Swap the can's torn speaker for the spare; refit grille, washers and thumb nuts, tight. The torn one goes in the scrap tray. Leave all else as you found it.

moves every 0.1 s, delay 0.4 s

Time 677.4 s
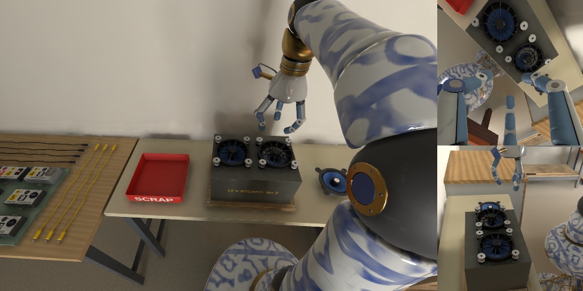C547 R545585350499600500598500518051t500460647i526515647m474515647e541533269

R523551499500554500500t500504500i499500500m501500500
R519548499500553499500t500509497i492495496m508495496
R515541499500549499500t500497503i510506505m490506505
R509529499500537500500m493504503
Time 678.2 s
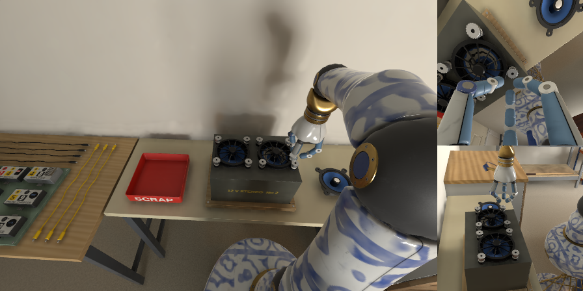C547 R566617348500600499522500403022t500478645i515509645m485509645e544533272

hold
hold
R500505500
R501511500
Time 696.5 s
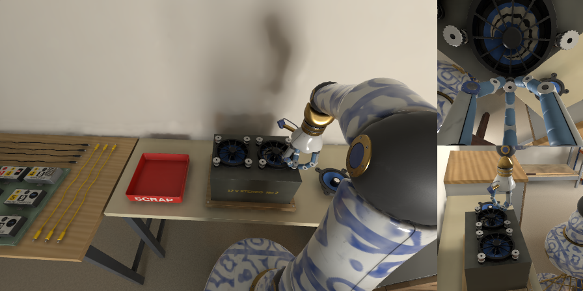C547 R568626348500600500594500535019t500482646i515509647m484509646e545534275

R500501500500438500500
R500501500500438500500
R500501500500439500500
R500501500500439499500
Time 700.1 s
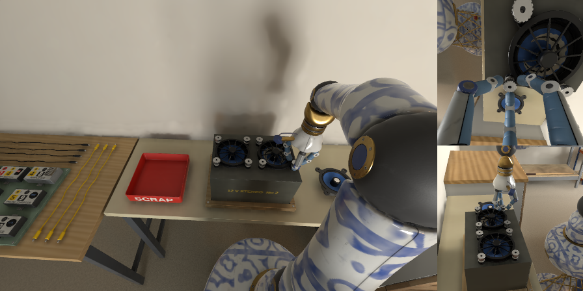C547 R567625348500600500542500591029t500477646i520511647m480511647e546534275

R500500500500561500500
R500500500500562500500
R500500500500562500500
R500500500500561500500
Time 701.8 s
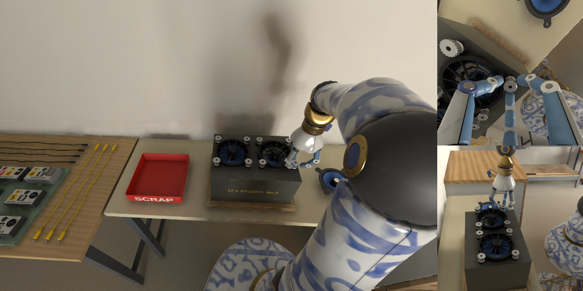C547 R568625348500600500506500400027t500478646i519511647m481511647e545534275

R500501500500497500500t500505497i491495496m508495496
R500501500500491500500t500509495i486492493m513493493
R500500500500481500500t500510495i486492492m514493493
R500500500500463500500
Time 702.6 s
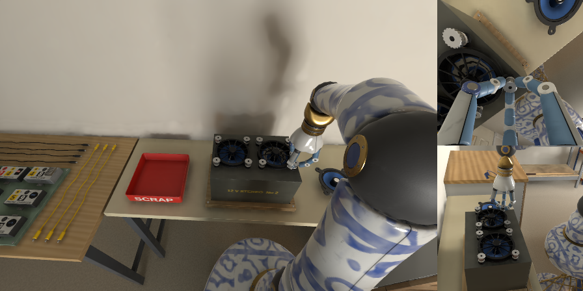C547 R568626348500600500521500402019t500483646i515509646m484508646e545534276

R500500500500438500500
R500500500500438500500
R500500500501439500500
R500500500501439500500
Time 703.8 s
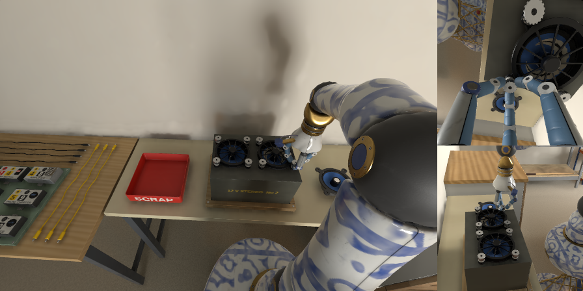C547 R567626348500600500520500598019t500483646i514509646m484508646e546534275

R500500501500438500500
R500500500500439499500
R500500500500438499500
R500500500500438500500
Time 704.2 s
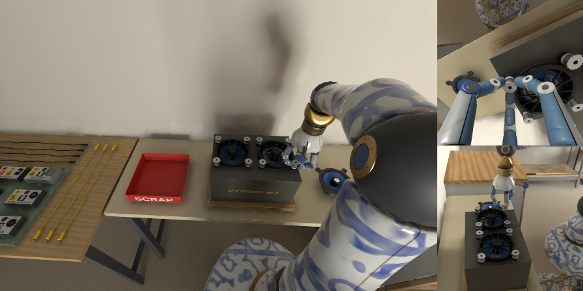C547 R568626348500600500445500584019t500483646i515509646m484509646e546534275

R500501500500440500500
R500500500501447500500
R500500500501457500500
R500501500500475500500
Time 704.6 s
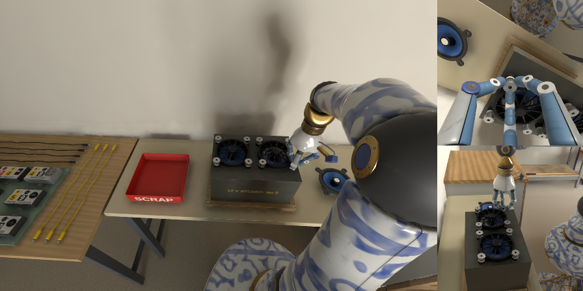C547 R568626348500600500400500498019t500482646i515508646m485509646e546534275

R500500500500491500500
hold
hold
Rt500507497i490494495m510496495
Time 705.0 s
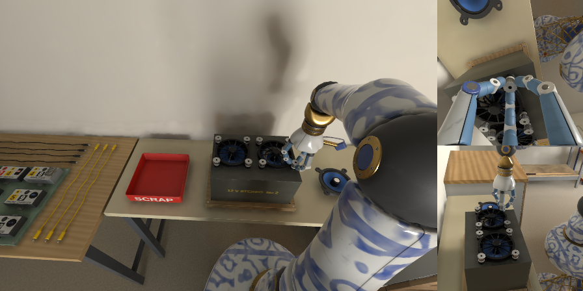C547 R568626348500600500425500434019t500482646i515508646m485509646e547534275

R500499500500502500500t500502499i496498499m503498499
R500499500500510500500t500499500i501500500m499500500
R500499501500521500500t500499500i501501500m499501500
R500499500500538500500t500498500i501501500m499501500
R500499500500552500500t500498500i501502500m498501500
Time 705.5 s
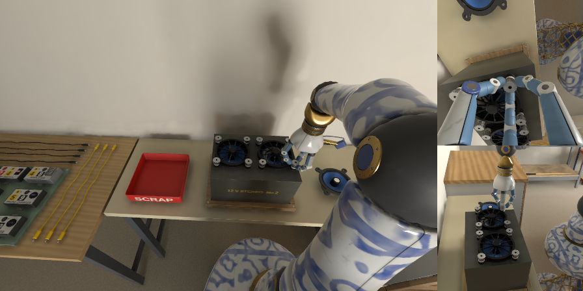C547 R568626348500600500427500431019t500482646i515508646m485509646e547534275

R500499500500559500500i501502499
R500500500500562500500i502502500m498501500
R500500500500562501500t500499500i502501500
R500500500500562501500t500499500
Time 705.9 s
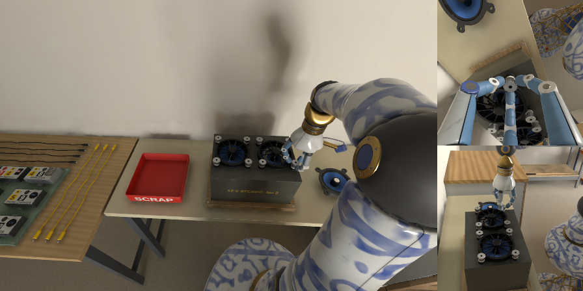C547 R568625348500600500410500457024t500480646i518509647m483510647e547534275

R500500500499562501500t500499500m499500500
R500500500499561500500
R500499500500561500500m499500500
R500499500500562500500
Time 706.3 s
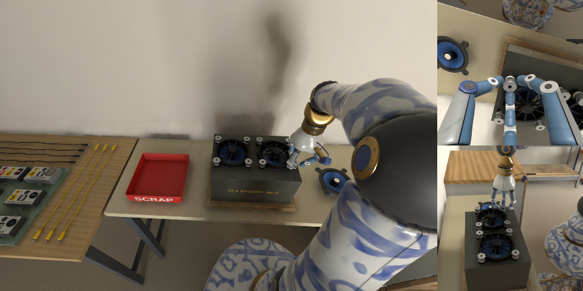C547 R568625348500600500405500532027t500479646i519511647m481511647e546534275

R500500500500562500500
R500500500500561500500
R500500500500561501500
R500500500500562501500
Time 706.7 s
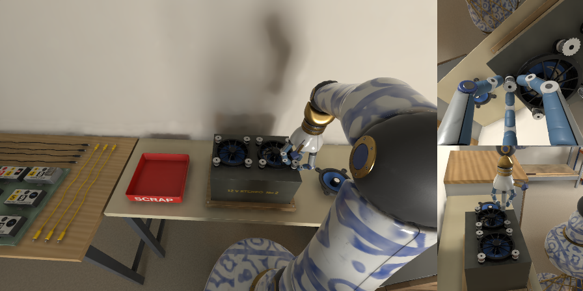C547 R568625348500600500476500597029t500478646i520511647m480511647e546534275

R501500500500562500500
R500500500500562500500
R500500500500561500500
R500500500500561500500
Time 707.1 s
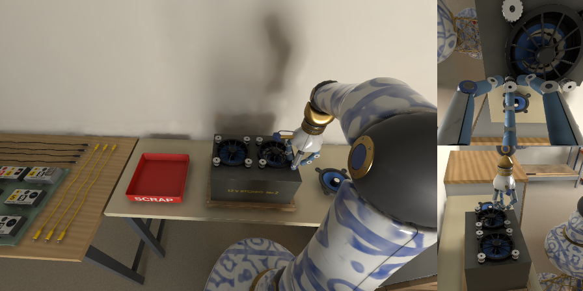C547 R567625348500600500561500579029t500478646i520511647m480511647e546534275

R500500500500562500500
R500499500500562500500
R500500500500561500500
R500500500500560500500
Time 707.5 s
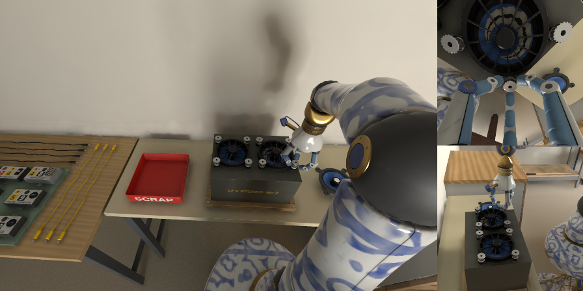C547 R568625348500600500600500501029t500478646i520511647m480511647e545534275

R500500500500553500500
R500499500500543500500
R500500500500525500500
R500500500500509500500
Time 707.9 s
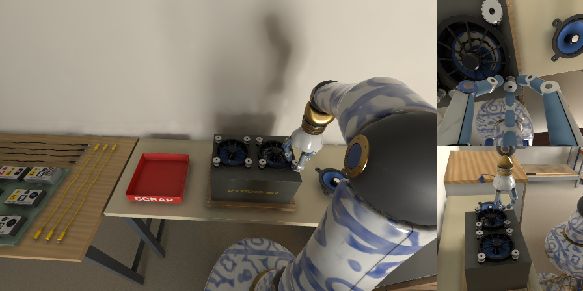C547 R568625348500600500563500422029t500478646i520511647m480511647e545534275

hold
hold
Rt500504501i495497500m505498500
R500501500
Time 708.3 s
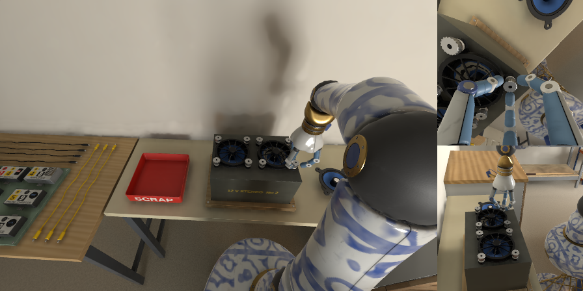C547 R568625348500600500507500400029t500478646i520511647m480511647e544534275

R500501500500499500500t500504500i495497500m505498500
Rt500506500i499500500m501500500
R500501500500498500500t500504499i495497498m504497498
R500501500500497500500t500507497i490494495m510494495
R500501499500491500500t500511494i485491491m515491492
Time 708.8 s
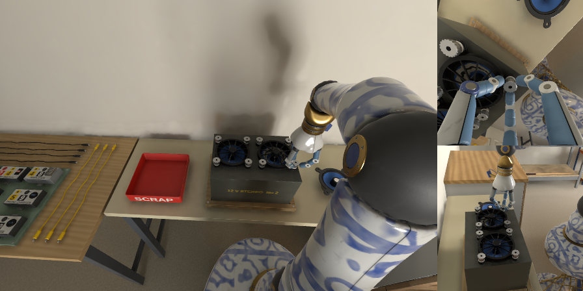C547 R568625348500600500506500400023t500480647i517509647m483510647e544534276

R500500500500481500500
R500500500500463500500m514493493
R500500500500448500500i487492493
R500500500500441500500
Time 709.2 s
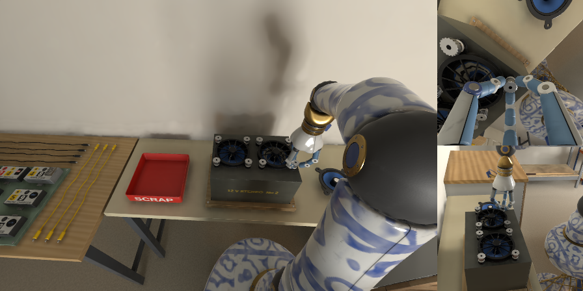C547 R568626348500600500509500400020t500482647i516509647m484510647e544534276

R500500500500439500500
R500500500500438500500
R500500499500438500500
R500500499500438500500
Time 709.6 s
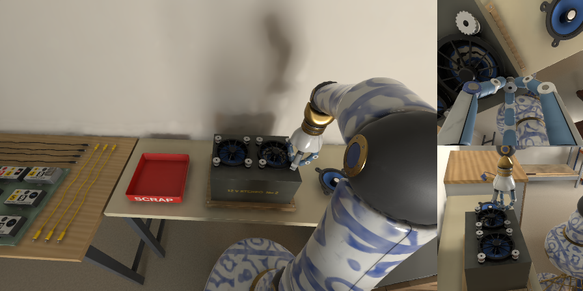C547 R568626348500600500555500416019t500483647i514509646m484508646e545534276

R500500500500438500500
R500500500500439500500i487491493m515494493
R500500500500439500500
R501500500501438500500
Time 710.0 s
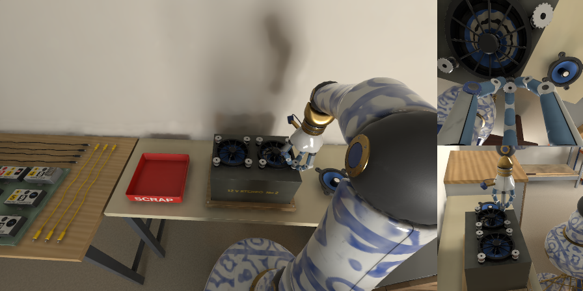C547 R568626348500600500600500491019t500483646i515509646m484508646e545534276

R501500500501438500500
R500500500500439500500
R500500500500438499500
R500500501500438499500
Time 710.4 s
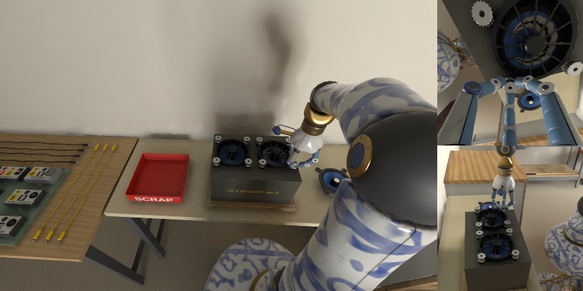C547 R567626348500600500570500572019t500483646i515509646m484509646e545534275

R500500501500438500500
R500500501500439500500
R500500501500438500500
R500500500500438500500
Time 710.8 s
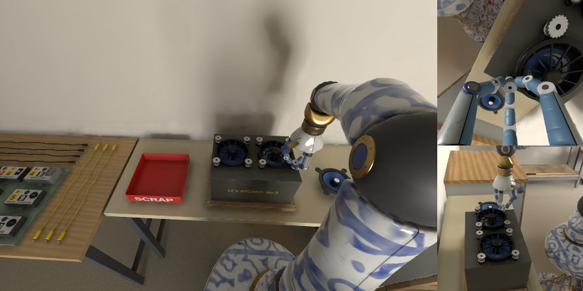C547 R567626348500600500487500599019t500483646i515509646m484509646e546534275

R500500500500439500500
R500500500501439500500
R500500500501440499500
R500500500500447499500
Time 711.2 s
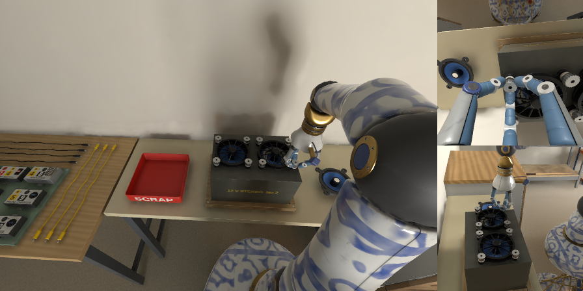C547 R568626348500600500421500561019t500483647i515508646m485509646e546534275

R500500500500457500500
R500500500500475500500
R500500500500491500500
hold
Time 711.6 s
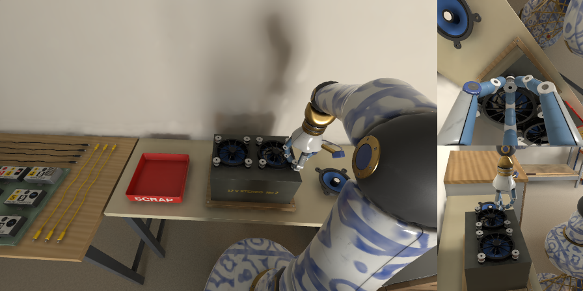C547 R568626348500600500406500466019t500483646i515508646m485509646e546534275

hold
R500499500
R500497500
R500493500
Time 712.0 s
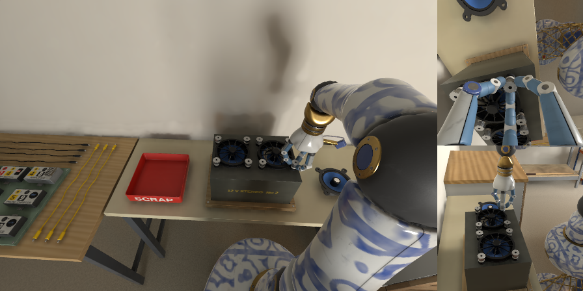C547 R568626348500600500427500431019t500483646i515508646m485509646e547534275

R500490500500501500500
R499490499500508500500
R497492498500519500500
R495495497500534500500
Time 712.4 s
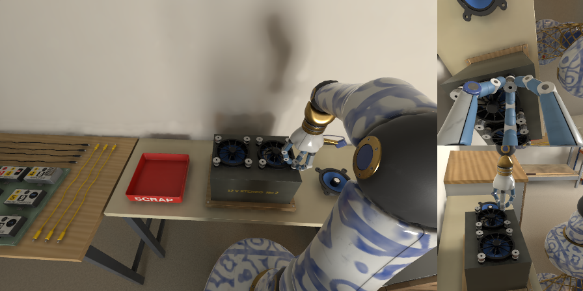C547 R568625348500600500427500431019t500483646i515508646m485509646e547534275

R493499496500546500500
R490500495500553500500
R488500493500555501500
R485499491500556501500
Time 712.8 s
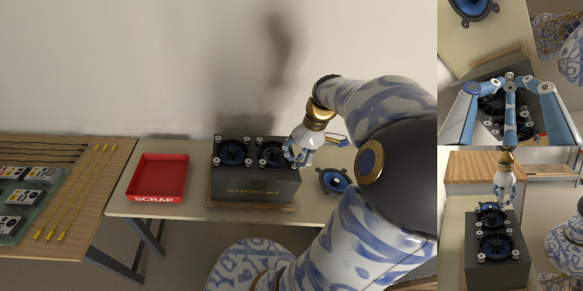C547 R567621348500600500419500442019t500483646i515508646m485509646e546534273

R484500491499556501500
R484500491499557500500
R486500492499557500500
R489499493500556501500
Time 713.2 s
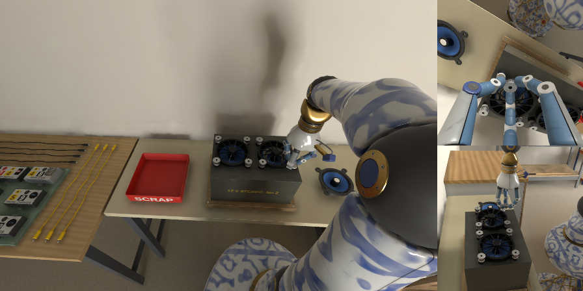C547 R562621345500600500402500520019t500483646i515508646m485509646e544533270

R491500495500553501500
R494502496500544500500
R496504498500532500500
R498512499500517501500
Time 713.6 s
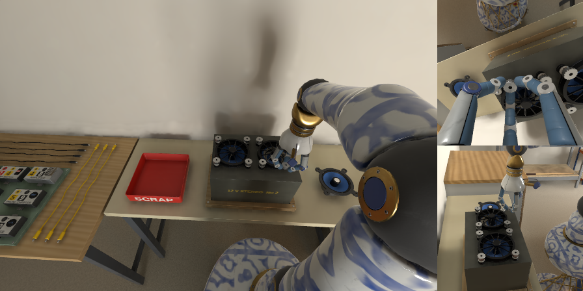C547 R556621342500600500448500586019t500483646i515508646m485509646e543533266

R499520499500506501500
R500520500500501500500
R500515500
R500509500
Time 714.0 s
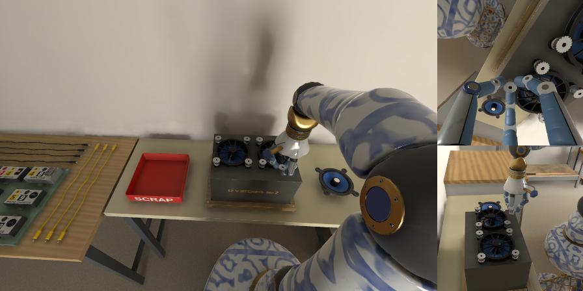C547 R554622340500600500503500600019t500483646i515508646m485509646e542532264

R500505500
hold
hold
Rt500505498i493496497m507496497
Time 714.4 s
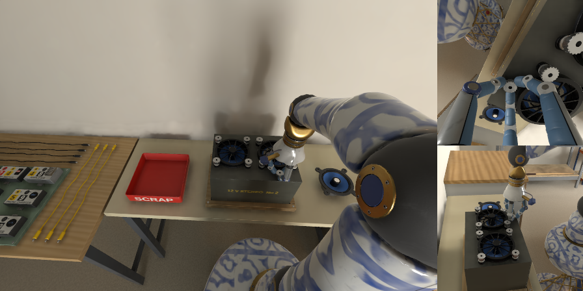C547 R553630340500600500505500600019t500483646i515508646m485509646e543533267

Rt500499500i499500500m501500500
Ri501500500m499500500
R501500500t500499500i501501500m499501500
R500495500t500498500i502501500m498501500
R500489500t500497500i502501500m498502500
R500481500t500495500i504503500m496502500
R500477500500501500500
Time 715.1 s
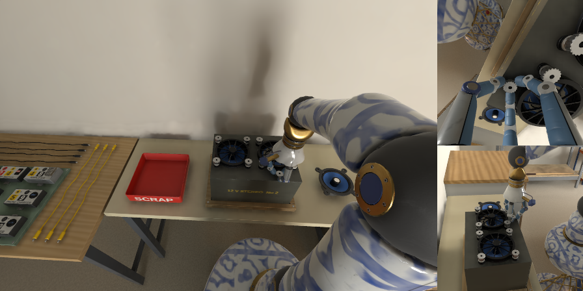C547 R553631340500600500505500600022t500481647i516509647m484510647e543533268

R499482500500508500500
R498491501500517500500
R497497503500532500500
R495499504499545500500
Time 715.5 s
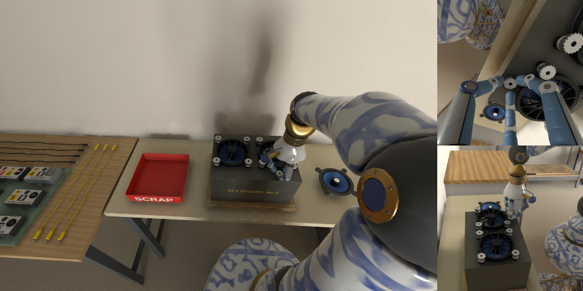C547 R553626340500600500505500600028t500478647i519510647m481511647e542533266

R493500505499553500500
R491500507500555500500
R489500508501556500500
R487500509501556501500
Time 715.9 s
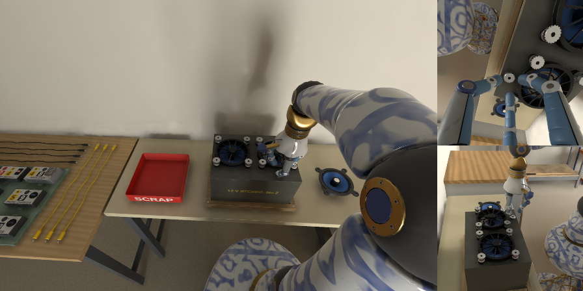C547 R553621341500600500530500595033t500475647i521512647m479512647e542532264

R486500509500557501500
R486499510500557501500
R488500509500557500500
R490500507500556500500
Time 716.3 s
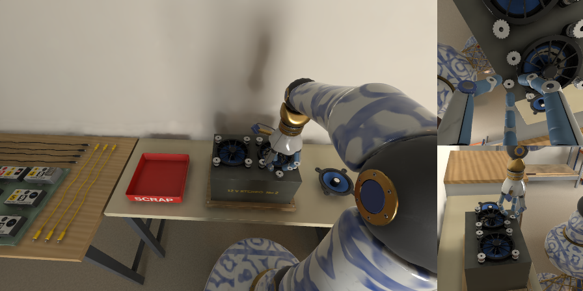C547 R549621344501600500589500546033t500475647i521512647m479512647e542533267

R492500505500555500500
R493500504500551500500
R495500503500540500500
R498500502500526500500
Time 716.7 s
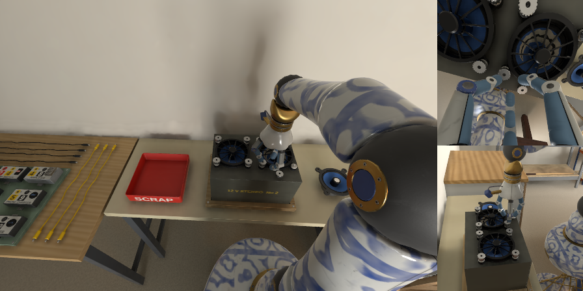C547 R544621347500600500597500476033t500475647i521512647m479512647e542533270

R500499501500513500500
hold
hold
hold
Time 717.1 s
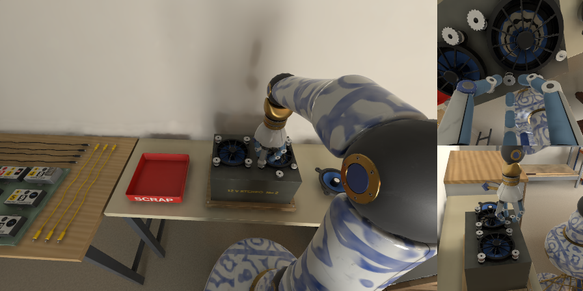C547 R540621349500600500548500412033t500475647i521512647m479512647e542533272

hold
R500505500
R500509500
R500511500
R500510500
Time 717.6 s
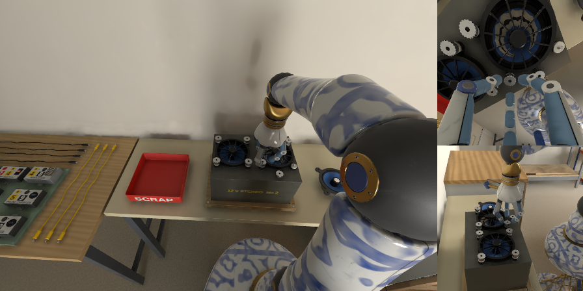C547 R540621350500600500538500407033t500475647i521512647m479512647e542533272

R500507500
hold
hold
hold
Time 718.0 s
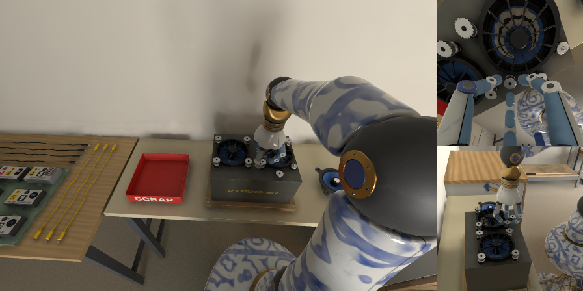C547 R540624350500600500538499408033t500475647i521512647m479512647e542534273

Rt500506500i495497500m505497500
hold
Rt500506500i495497500m505497500
Rt500506500i495497500m505497500
R500500500500499500500t500501500i495497500m501499500
